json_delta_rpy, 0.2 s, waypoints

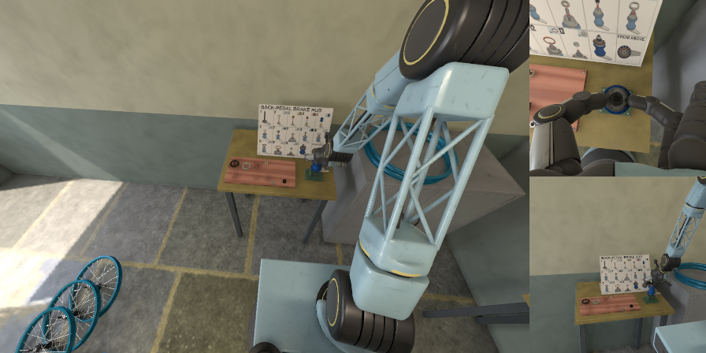R 714 -13 128, 60 3 -80, 5 -100 0, 31, tips 0 -28 157, 30 124 158, 0 26 161, -30 124 157. Camera 15 209 867, 60 5 -79, 8 -100 0

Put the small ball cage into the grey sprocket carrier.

{"arm": {"position": {"x": 0.0, "y": 1.0, "z": 30.9}, "thumb": {"thumb_x": 0.0, "thumb_y": 0.1, "thumb_z": 0.1}, "index": {"index_x": 0.0, "index_y": 1.5, "index_z": -1.7}, "middle": {"middle_x": 0.0, "middle_y": 0.1, "middle_z": -0.1}, "ring": {"ring_x": 0.0, "ring_y": 0.2, "ring_z": -0.1}}}
